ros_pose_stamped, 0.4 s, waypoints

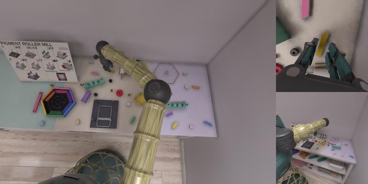R 878 70 50, 0 0 -100, 98 -19 0, 32. Base. Camera 367 -207 1000, 36 2 -93, 19 -98 5
pose: {position: {x: 0.8779, y: 0.0699, z: 0.0499}, orientation: {x: 0.770, y: 0.638, z: 0.000, w: 0.002}}
gripper: {position: 0.0321}
base: {forward: 0.0000, left: 0.0000, turn_left: 0.000}

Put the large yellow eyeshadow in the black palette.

pose: {position: {x: 0.8769, y: 0.0713, z: 0.0268}, orientation: {x: 0.773, y: 0.634, z: -0.001, w: -0.002}}
